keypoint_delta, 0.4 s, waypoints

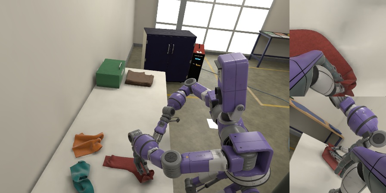R 171 908 855, -16 94 -30, -44 -34 -83, 36, tips 15 21 124, 21 72 125, 4 72 125, -13 72 122. L 96 940 645, 47 42 -77, 22 -91 -36, 0, tips 16 -38 125, 22 -52 126, 3 -50 124, -12 -47 122. Base. Camera 991, 5 54 84, 100 -9 0

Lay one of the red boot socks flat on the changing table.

R500500500501502504497499496t500500500i499500500m500500500 L496508507501494499502494498t504460479i496525487m501509495r500499500 B500500500
